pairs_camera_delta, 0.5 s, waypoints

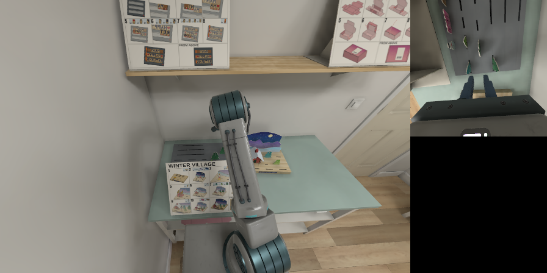R 135 67 885, -1 73 68, -2 -68 73, 22. Base. Head -3 43. Camera 810, 0 -73 -68

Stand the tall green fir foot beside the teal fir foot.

position x=-61 y=+24 z=+33 rotation rx=+0.0 ry=-0.6 rz=-0.7 | base forward=+0 left=+0 turn_left=+0.0
